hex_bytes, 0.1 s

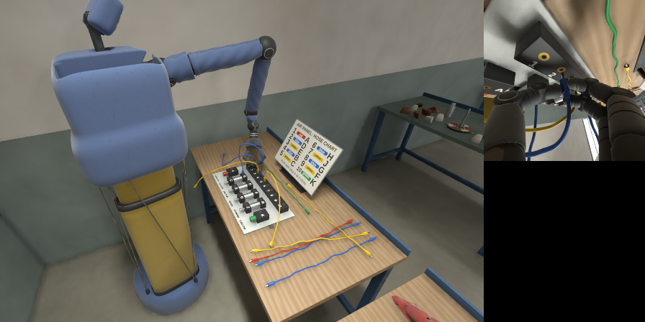R 62 913 1276, 2 75 -66, 95 -22 -22, 4, tips 0 -15 159, 15 14 161, -15 9 159. Base. Camera 1847, -1 57 82, 100 2 0

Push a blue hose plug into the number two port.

8157F080F8138297FCFEB800800800800800800800800800800800800
